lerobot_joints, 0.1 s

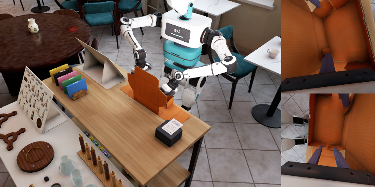R joints 98 17 -110 88 99 -73 -17, 479 -54 883, 1 1 -100, 99 -10 1, 49. L joints 90 47 -114 109 53 -41 -20, 542 140 852, 49 -29 -82, -83 11 -54, 0. Torso joints 363. Base. Camera 1512 819 1943, -59 -49 -64, -65 76 1
{"right_j1.pos": 98.3, "right_j2.pos": 17.4, "right_j3.pos": -109.7, "right_j4.pos": 87.5, "right_j5.pos": 98.9, "right_j6.pos": -72.6, "right_j7.pos": -16.6, "right_grip.pos": 39, "left_j1.pos": 90.4, "left_j2.pos": 46.6, "left_j3.pos": -113.9, "left_j4.pos": 108.9, "left_j5.pos": 53.5, "left_j6.pos": -41.2, "left_j7.pos": -20.1, "left_grip.pos": 0, "t1.pos": 362.5, "forward.pos": 0.0, "left.pos": 0.0, "turn_left.pos": 0.0}

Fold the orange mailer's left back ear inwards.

{"right_j1.pos": 97.2, "right_j2.pos": 17.1, "right_j3.pos": -110.2, "right_j4.pos": 86.6, "right_j5.pos": 98.8, "right_j6.pos": -72.2, "right_j7.pos": -17.3, "right_grip.pos": 39, "left_j1.pos": 89.1, "left_j2.pos": 43.6, "left_j3.pos": -112.8, "left_j4.pos": 109.0, "left_j5.pos": 47.1, "left_j6.pos": -46.0, "left_j7.pos": -13.7, "left_grip.pos": 0, "t1.pos": 362.0, "forward.pos": 0.0, "left.pos": 0.0, "turn_left.pos": 0.0}
